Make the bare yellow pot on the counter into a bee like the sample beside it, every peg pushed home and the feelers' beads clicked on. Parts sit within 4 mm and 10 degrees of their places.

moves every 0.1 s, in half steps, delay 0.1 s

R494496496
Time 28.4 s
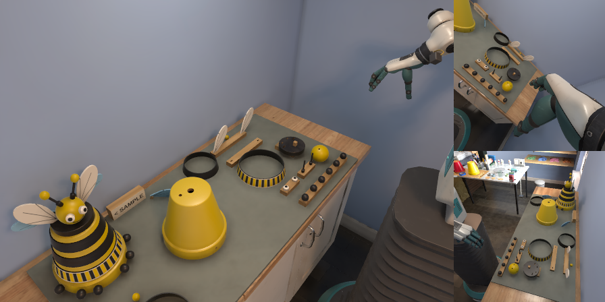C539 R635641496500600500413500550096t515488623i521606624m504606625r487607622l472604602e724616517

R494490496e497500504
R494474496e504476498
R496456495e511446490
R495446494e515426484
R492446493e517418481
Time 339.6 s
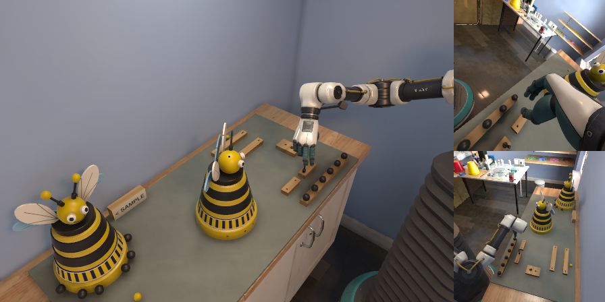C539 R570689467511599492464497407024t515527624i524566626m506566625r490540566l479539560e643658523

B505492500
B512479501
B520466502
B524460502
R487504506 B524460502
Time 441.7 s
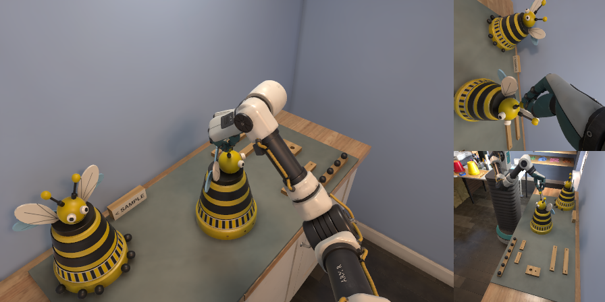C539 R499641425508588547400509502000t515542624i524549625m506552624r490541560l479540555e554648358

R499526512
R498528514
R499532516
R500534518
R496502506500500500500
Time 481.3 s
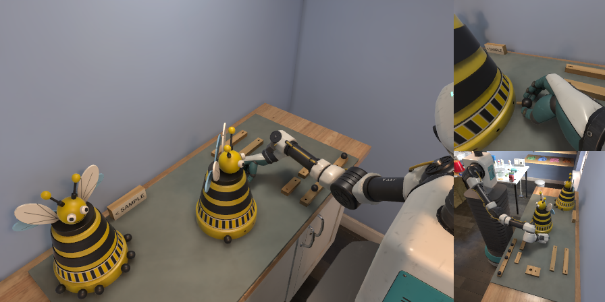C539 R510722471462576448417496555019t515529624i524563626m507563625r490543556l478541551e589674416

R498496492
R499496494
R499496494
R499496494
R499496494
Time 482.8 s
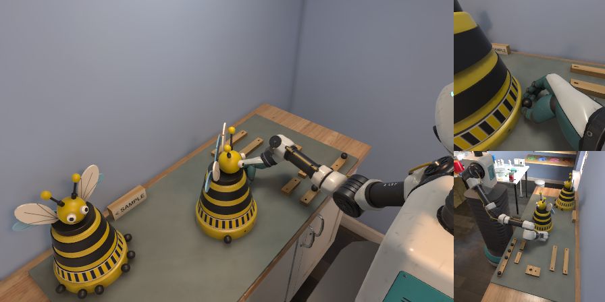C539 R508722466462576448417496555019t514529624i524562626m507563625r490543556l478541551e590678412

hold
R500496496t503510498m499495498
hold
hold
hold
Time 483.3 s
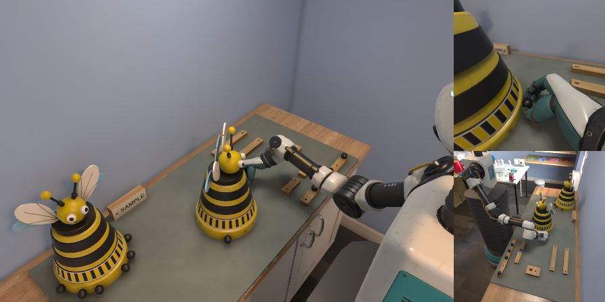C539 R508722466462576448417496555019t514529624i524562626m506563625r490543556l478541551e590678412

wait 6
Rt502505499i500497499m500497499
Rt500501500i500499500m500499500
Rt500498500i500502500m500502500
Rt500496500i500504500m500504500
Ri500504500m500504500
Rt501497500i500503500m500503500
hold
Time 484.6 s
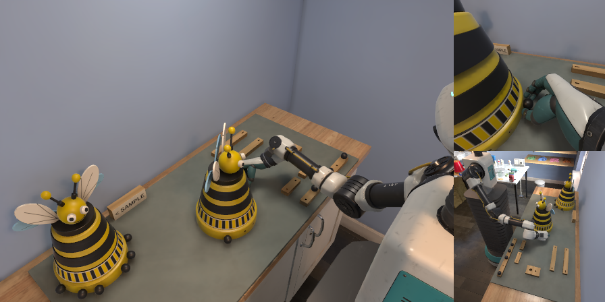C539 R508722466462576448417496555027t513525624i524566626m506568626r490543556l478541551e590678412

Rt501498500
Rt502498500
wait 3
R503490501
R510476511
R516466519t501501500i500502500r500499501l500500501
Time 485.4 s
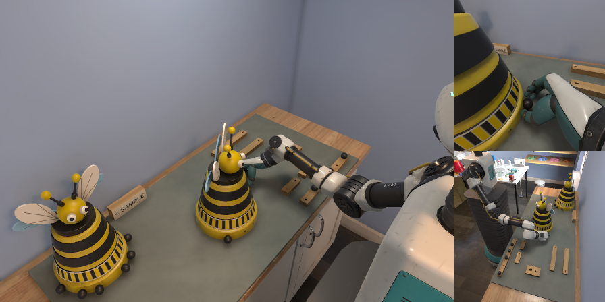C539 R508722467462576447417496555029t514523624i524567626m506568625r490543556l478541551e590678412

R517464521t500502500r500498504l500500503
R514472515i500501500r500499503l500499503
Rt500501500r500498506l501498506
R502492499r500499504l501499503
Rl500500503
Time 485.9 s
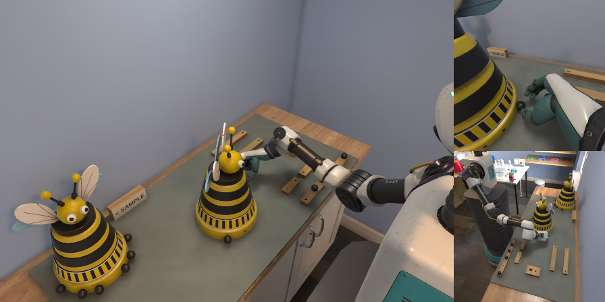C539 R511716471462576448417496555028t514525624i524568626m506568625r490541562l478540557e592676415

Rr500500502l500500502
Rr500500502
Rr500500502
R503496496t501497500i500503500m500503500r500500502l501500501
R519494502504502494500
R539490512507508488500
R564484523513514481500t500499500
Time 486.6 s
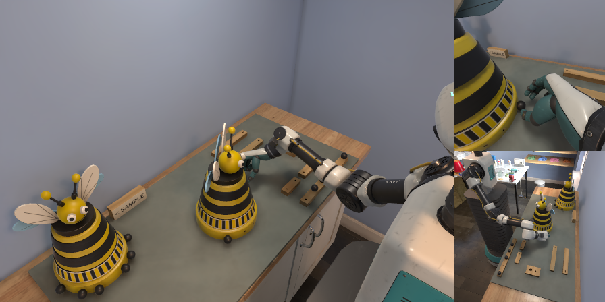C539 R513716472463578449417498556033t515523624i524571626m506571626r490541565l479540559e595677415

R582480528516516477500
R589478529519518475500
R586478528521518474500
R584478527523518474500
R583478525524518475500
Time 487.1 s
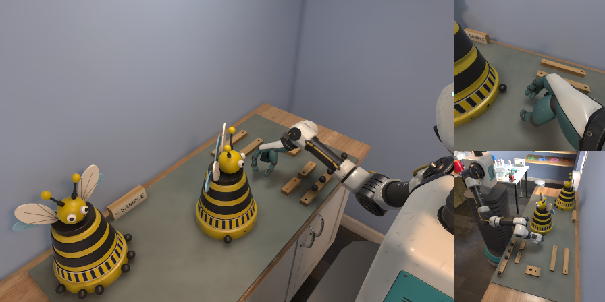C539 R532712479473590465426504567034t515522624i524571626m506571626r490541565l479540559e609679414

R581478521526516475500
R581480517526516475500
R578482516526516475500
R578486514526516475500
R579486513526514475500
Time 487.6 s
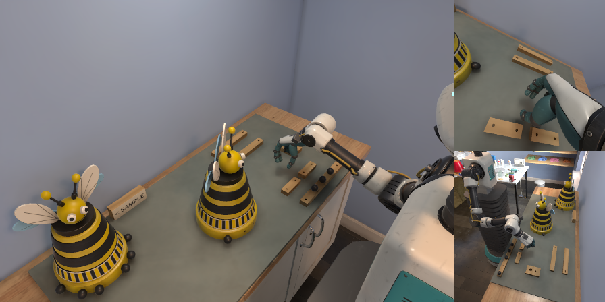C539 R556708486492599491439502579034t515522624i524571626m506571626r490541565l479540559e627678412

R579488511526514475500
R579490511526512475500
R577492512526512475500
R577494512527510474500
R577498512527510474500
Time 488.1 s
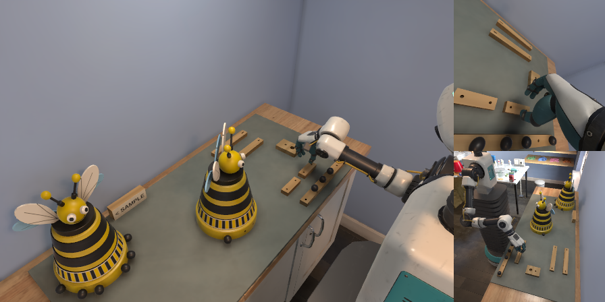C539 R575706490512599511447497585034t515522624i524571626m506571626r490541565l479540559e639675410

R577502512527508474500
R576502515529506473500
R577506518529504473500
R577510521529502473500
R572518526528498475500
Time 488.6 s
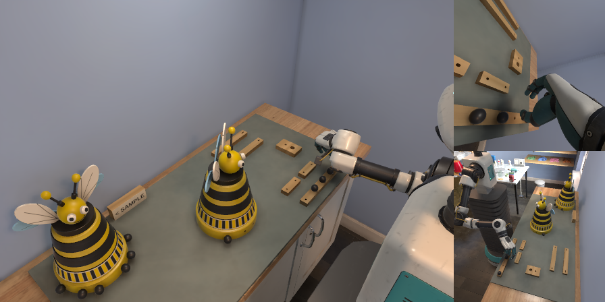C539 R598707496537586535451486586034t515522624i524571626m506571626r490541565l479540559e654669406

R561524526525494479500
R547526524519494484500
R531524518513494490500
R516516510508496494500
hold
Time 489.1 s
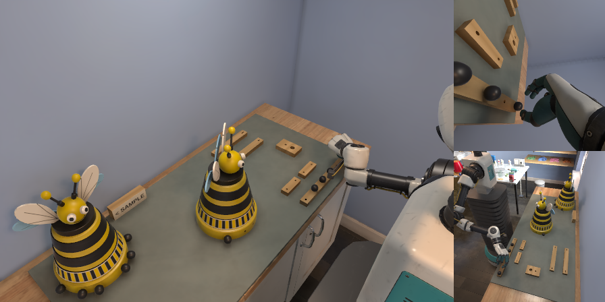C539 R611712502547572550445479581034t515522624i524571626m506571626r490541565l479540559e658668402

hold
hold
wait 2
R495496503
hold
hold
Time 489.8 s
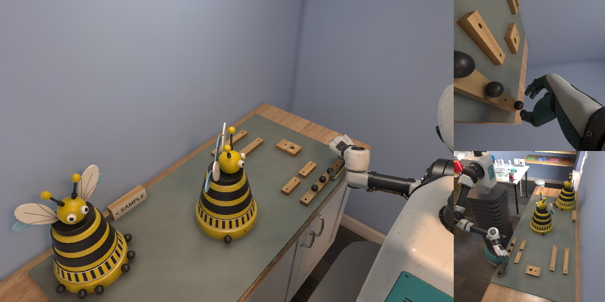C539 R611713503547572551445479580034t515522624i524571626m506571626r490541565l479540559e657669402

hold
hold
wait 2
R506510508
R515522517
R518528520499502498500
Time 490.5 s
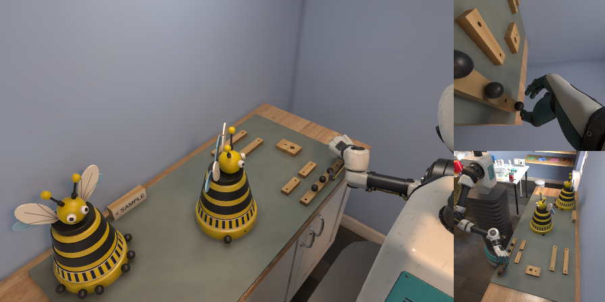C539 R612714504547572551445479581034t515522624i524571626m506571626r490541565l479540559e657669402

R517522516
R513520514500500500500
R512516512
R506510508
hold
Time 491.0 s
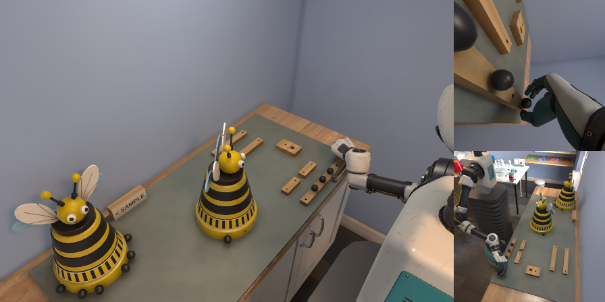C539 R616721508548572551445479581034t515522624i524571626m506571626r490541565l479540559e654672402

hold
R499496498t500505500i500494500m500495500
hold
Ri500494500m500495500
Rt500504501i500494500m500494500
Rt500503500i500494500m500495500
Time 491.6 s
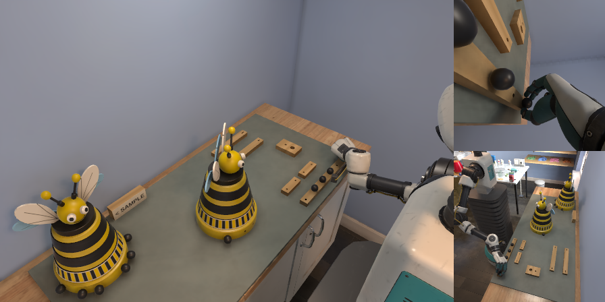C539 R617721508548572551445479581025t515527624i524566626m506567626r490541565l479540559e654672402

Rt500504500i500494500m500494500
Rt500503499i499497499m500499499
Rt500508498i499496498m500497498r500500499l500500499
Rt501512497i499495498m500496498r500500497l500500497
Rm500496498l501500497
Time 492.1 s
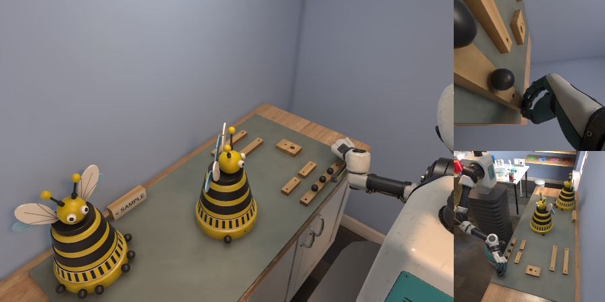C539 R616721509548572551445479581019t515528625i524562626m506563625r490541565l479540559e654672402

Ri499494498m500495498r500500497
Rr500500497l501501498
Rl500500498
hold
Rr500501497l500500498
hold
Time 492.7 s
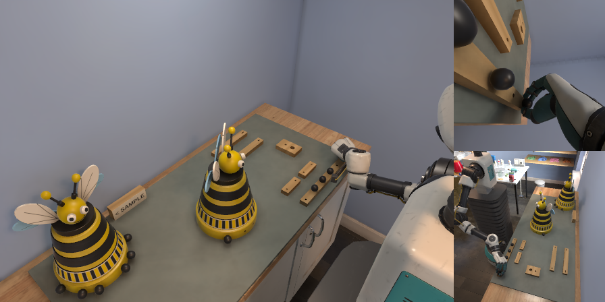C539 R617721508548572551445479581019t515529624i524562625m506562625r490540560l479540554e654672402

hold
R499476498r500501498l500501498
R497456499498500501500
R496444500496502506500
R488446497493502512500r500501499l500501499
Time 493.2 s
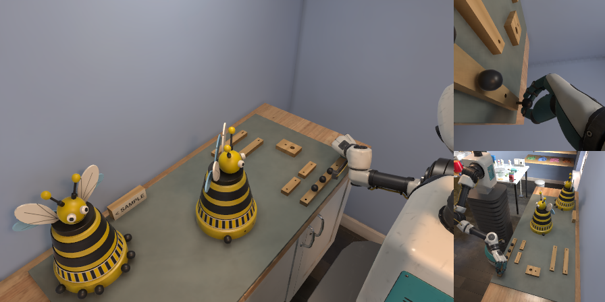C539 R616716509547572550445479581019t515529624i524562625m506562625r490542557l478541552e656669403

R469454490488504521500
R450466484482504528500
R436478477480504532500
R429484472481504534500
R426488466482504533500
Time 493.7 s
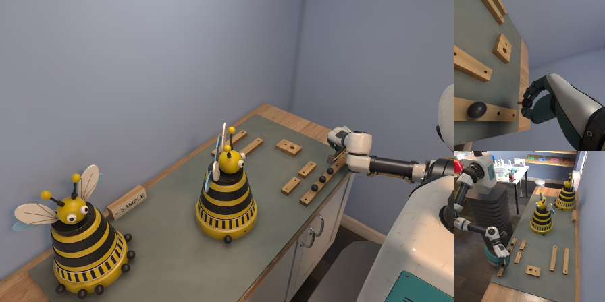C539 R604708504528588537453479586019t515529624i524562625m506562625r490543556l478542551e660659410

R424492461482504533500
R424494456481502534500
R422494453481500534500
R423494450480500532500
R425496449480500532500
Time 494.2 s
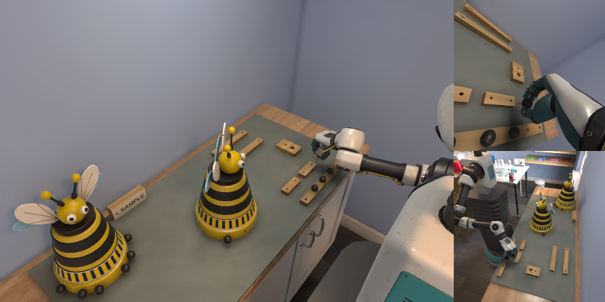C539 R585707494504597523460480590019t515529624i524562625m506562625r490543556l478542551e656664409

R424498448480498532500
R423498446478498533500
R422502444478496533500
R423504446480496532500
R424508448480494532500
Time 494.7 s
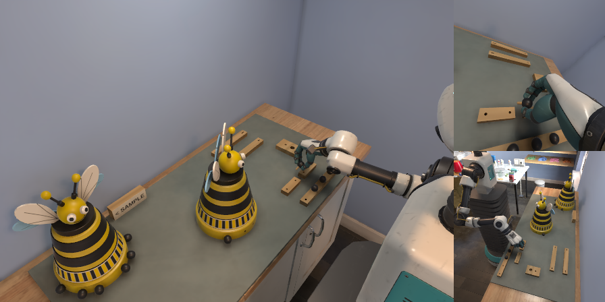C539 R563708479474596503464487592018t515529624i524562625m506562625r490543556l478542551e647675404

R425512449480494532500
R426520451480494532500
R423526455480492532500
R423534459480492532500
R423540464480492532500
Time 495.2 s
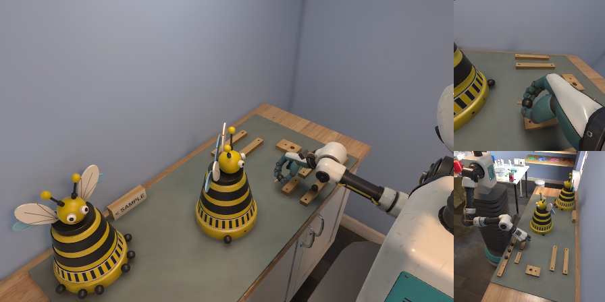C539 R543713466448584485461493592018t515529624i524562625m506562625r490543556l478542551e635687396

R428544470481492529500
R435542475484494527500
R450530479488496521500
R465516483492496515500
R482506491
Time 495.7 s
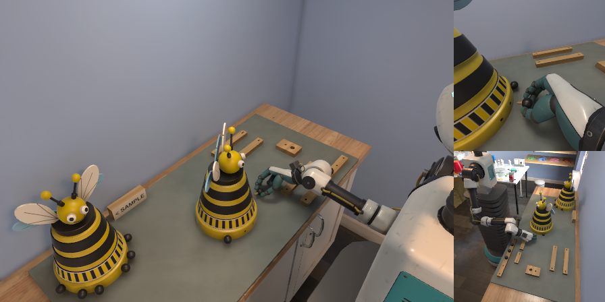C539 R528722460434570472458496590018t515529624i524562625m506562625r490543556l478542551e625692391

hold
hold
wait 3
R501498497
hold
hold
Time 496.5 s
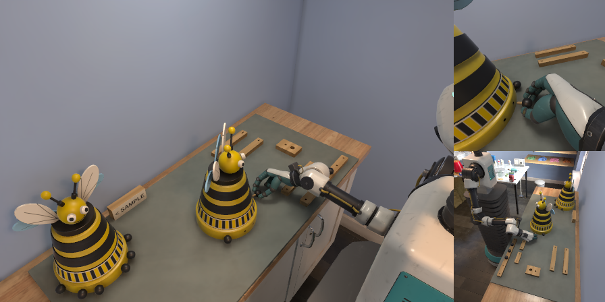C539 R527723460433568471457496590018t515529624i524562625m506562625r490543556l478542551e623692391

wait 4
R498496496
R495496494
R491496491
R489496492
R490496494
hold
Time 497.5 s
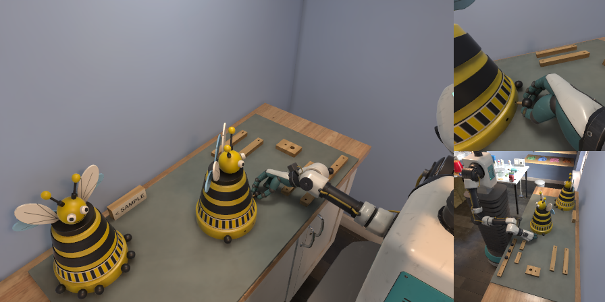C539 R525722459433568471457496590018t515529624i524562625m506562625r490543556l478542551e622693389

R496498495
R497498495
R496498495
R496496495
R496496495
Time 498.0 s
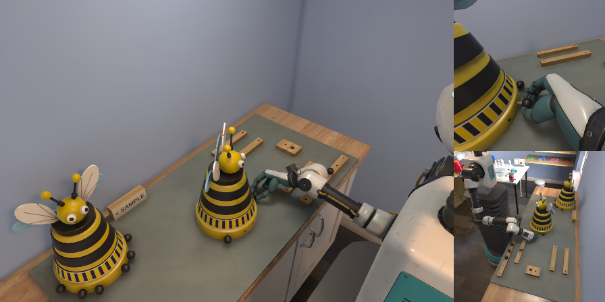C539 R525722458433568471457496590018t515529624i524562625m506562625r490543556l478542551e621693389

hold
R496498495
R493498494
R491498491
R491496491
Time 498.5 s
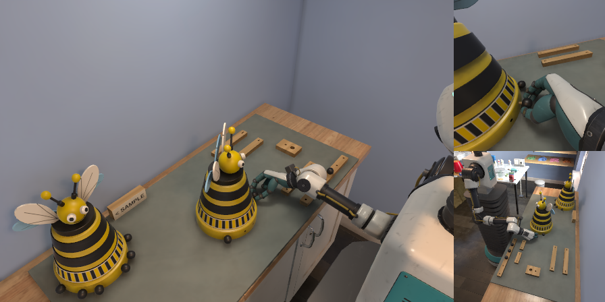C539 R523722457433568471457496590018t515529624i524562625m506562625r490543556l478542551e619694388

R491496491
R491496491
R492496493
R493496494
R499496498
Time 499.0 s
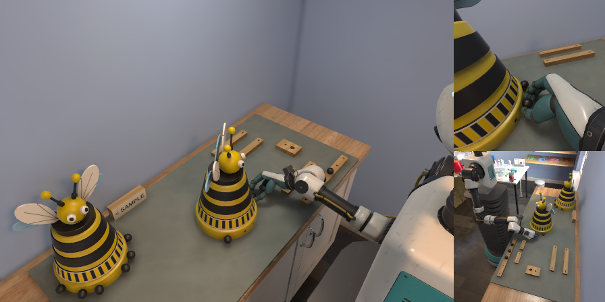C539 R522722456433568471457496590018t515529624i524562625m506562625r490543556l478542551e618694387

hold
hold
hold
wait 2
Rt501507498i499497499m500498499
Rt500501500i500499500m500499500
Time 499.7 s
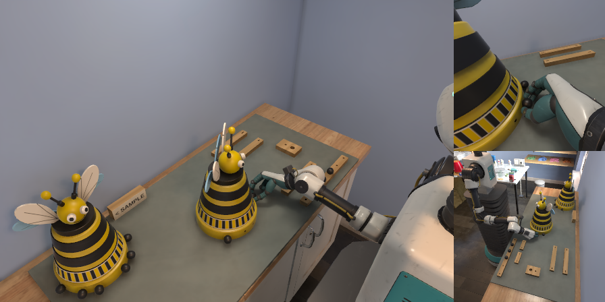C539 R522722456433568471457496590019t515529624i524562625m506563625r490543556l478542551e618694387

Rt500498500i500502500m500502500
Rt500496500i500504500m500504500
Rt500496500i500504500
Rt500498500i500504500m500503500
Rr500498504l500499501
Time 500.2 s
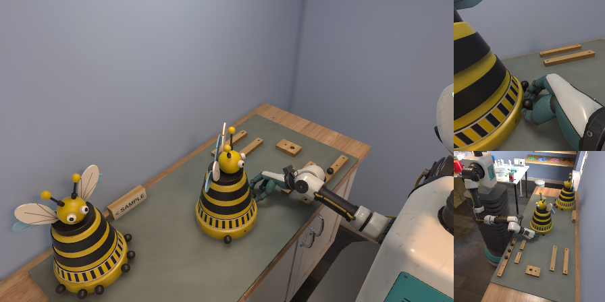C539 R522722456433568471457496590027t515524625i524566625m506567625r490543556l478542551e618694387

Rt500501500i500502500r500499504l501498505
R499498498r500498507l500498504
Rl501499506
Rr500499505
Rr500500502l501499504
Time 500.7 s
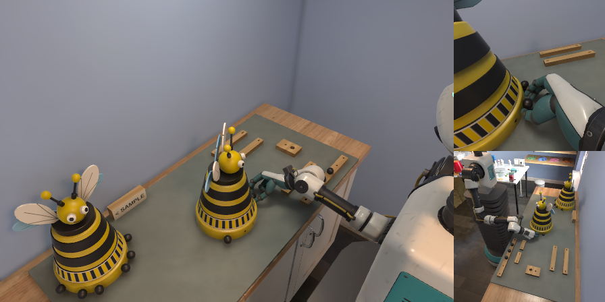C539 R522722456433568471457496590028t515525625i524568625m506568625r490540564l479540557e618694387

R504492500r500500502l500500502
R516480506l500500501
R527470509
R529468510
R521474508
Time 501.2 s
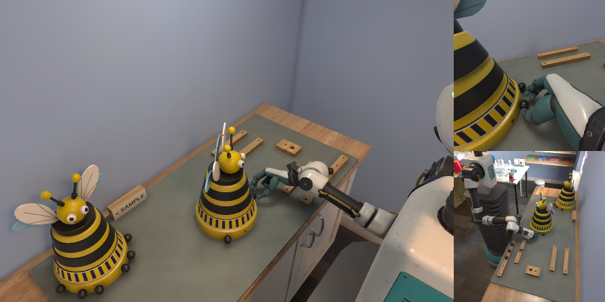C539 R526718458433568471457496590028t515525625i524568625m506568625r490540566l479539559e624692390

R511486504
R502494499
hold
hold
hold
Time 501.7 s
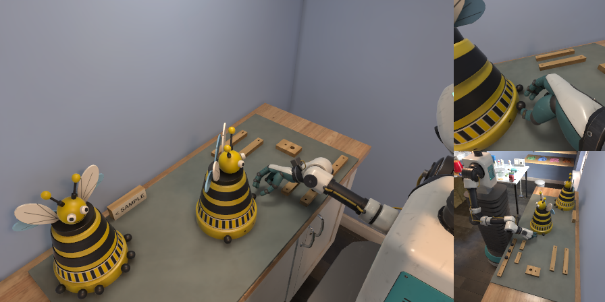C539 R528716458433568471457496590028t515525625i524568625m506568625r490540566l479539559e626691391

R520492508501502493500
R540488519501504484500
R564480532501506475500
R578474543502508468500
R586472550502510463500
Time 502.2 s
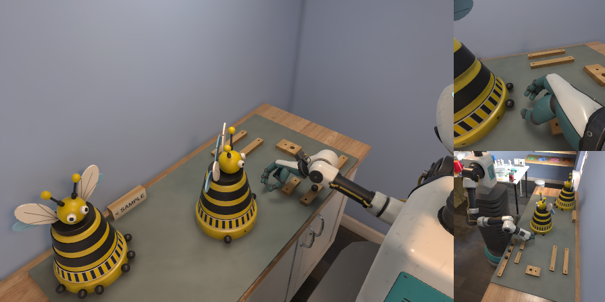C539 R537714463441576473460501591028t515525625i524568625m506568625r490540566l479539559e631688395

R586472550504510463500
R586474545504512463500
R585476544504512463500
R587480543504512463500
R589482542504512463500
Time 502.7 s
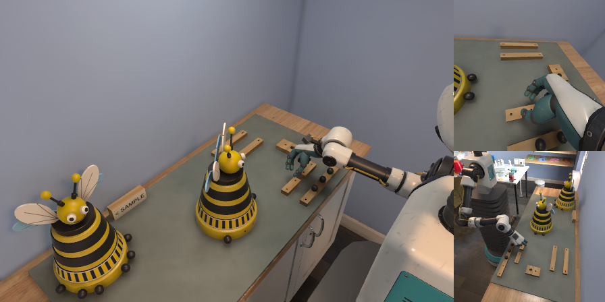C539 R561709476466592481471509595028t515525625i524568625m506568625r490540566l479539559e645674408

R590484539504512463500
R590486535504512463500
R591490532505514464500
R592490531507514463500
R593494529507514463500
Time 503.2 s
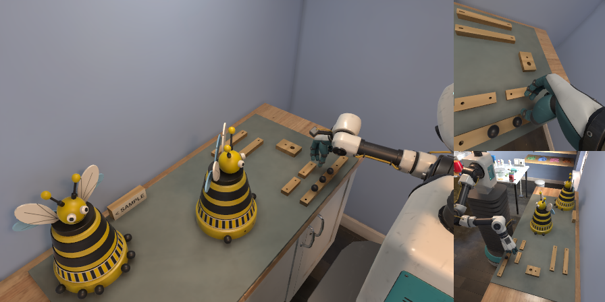C539 R586707486495599487486513598028t515525625i524568625m506568625r490540566l479539559e654660415

R594494526507514463500
R596496525505514464500
R598496524505516464500
R599498522508516465500
R601500521508516465500
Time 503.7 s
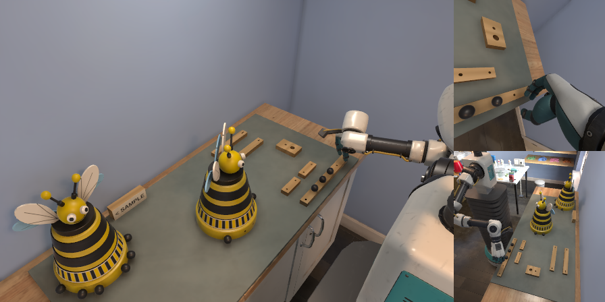C539 R614706494527596491504509600028t515525625i524568625m506568625r490540566l479539559e660647418

R602500520508516465500
R604498519508518465500
R606498518508518465500
R605498516507518468500
R606496518507518468500
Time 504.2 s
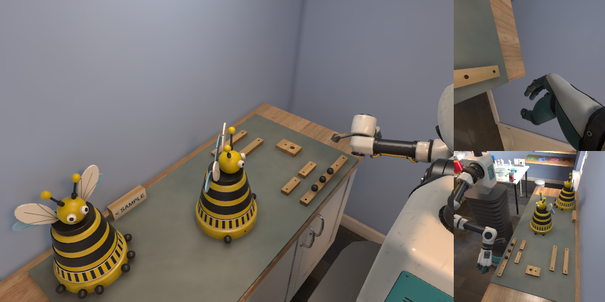C539 R642706499552585490520499598028t515525625i524568625m506568625r490540566l479539559e661647417

R605494521508518470500
R596494521509518472500
R586492519509516473500
R565492516508512479500
R545492510504508485500
